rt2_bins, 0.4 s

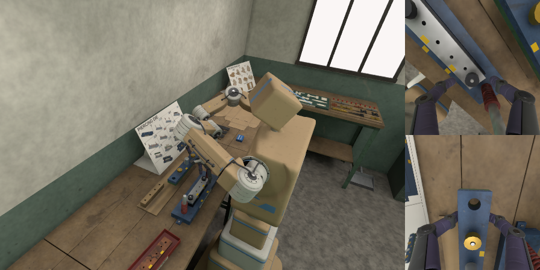R 450 -119 56, 0 -1 -100, -100 -6 0, 42, tips 0 -28 145, 0 31 146. L 302 27 76, 1 0 -100, 84 -55 0, 64, tips 0 41 145, 0 -40 146. Base. Camera -93 849 938, 39 -74 -55, -86 -50 7

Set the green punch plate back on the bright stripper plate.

0 128 128 128 128 128 128 199 128 128 128 128 128 128 136 136 149 128 128 137 123 128 128 129 128 128 128 128 128 128
